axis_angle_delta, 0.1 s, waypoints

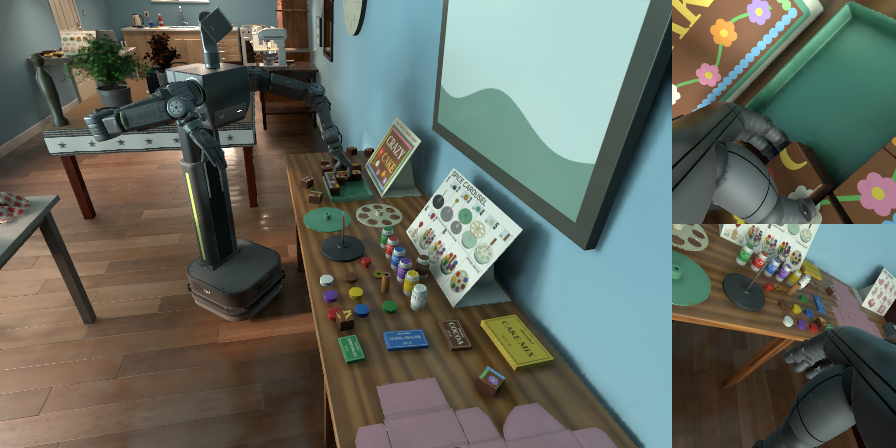R 392 -379 288, 0 0 -100, 100 0 0, 81, tips 13 -10 103, 18 89 104, 3 90 105, -11 90 102, -24 88 86. L 570 212 50, -20 -16 -97, -76 -60 26, 40, tips 13 -13 105, 20 -65 105, 5 -66 105, -8 -35 47, -18 -35 43. Base. Camera 1364 -1234 806, -42 74 -53, 87 50 2

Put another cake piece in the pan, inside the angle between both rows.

right position: 0.0 0.1 0.0; rotation: -0.35 0.71 -0.61 0.2; thumb: 0.0 0.0 0.0
left position: -0.1 0.0 -0.3; rotation: -0.36 0.32 -0.88 0.8; gripper: 2.5; thumb: 0.0 -0.8 -0.1; index: -0.1 0.3 0.0; middle: 0.0 0.3 -0.1; ring: 0.0 0.0 0.0; little: 0.0 0.0 0.0
base: -0.1 0.1 -0.1
